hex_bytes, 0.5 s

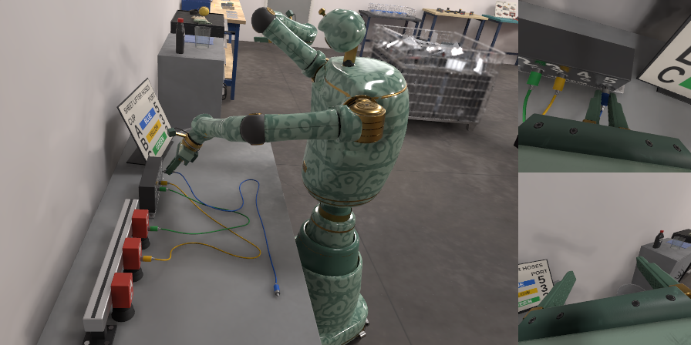R 53 352 1919, -87 16 46, 41 -24 88, 110. L -245 743 1318, -56 83 -5, -9 0 100, 14. Base. Camera 813, 5 48 88, 99 -10 0

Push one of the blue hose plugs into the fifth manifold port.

8008008008008008000008857FC860800800800FFF800800800
